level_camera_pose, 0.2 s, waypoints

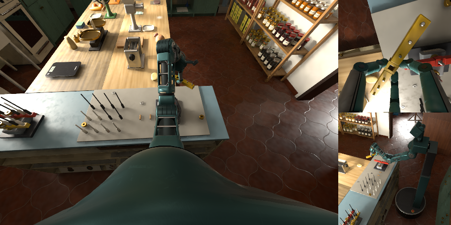R 45 506 549, 6 100 8, -62 10 -78, 26, tips 0 -26 152, 17 10 150, -16 9 150. Base. Camera 654, 0 85 53, 100 0 0
R511626387506600508438510422026t500500500i500500500m500500500 B500500500

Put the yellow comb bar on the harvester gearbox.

R510627381506600508432510427011t500520491i489487492m511487492
